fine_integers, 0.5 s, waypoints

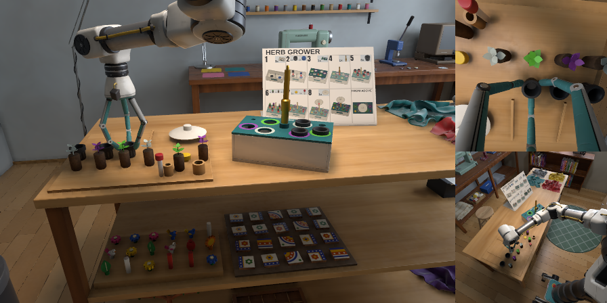R 592 -100 47, 0 0 -100, 44 90 0, 39, tips 0 -25 199, 23 13 199, -23 14 199. Base. Camera -301 -303 408, 91 -9 -41, -11 -99 -2
59151,-9954,4725,-7038,-30583,-59,3934,0,-2496,19924,2266,1328,19887,-2321,1379,19918,0,0,0

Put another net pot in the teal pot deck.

60035,-11058,9725,-7039,-30584,-51,2488,0,-1790,19763,1264,772,19616,-1370,829,19660,-4,12,2
